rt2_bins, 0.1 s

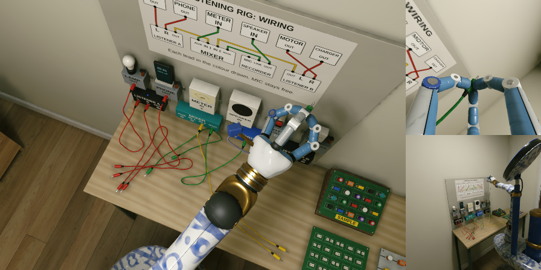R 539 -175 711, 87 -32 38, -48 -74 47, 8, tips 0 -14 132, 8 4 132, -12 6 132. Base. Camera 199 -93 1282, 35 13 -93, 38 -92 1

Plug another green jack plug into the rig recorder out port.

0 128 128 128 128 128 128 255 128 128 128 128 128 128 128 128 128 128 128 128
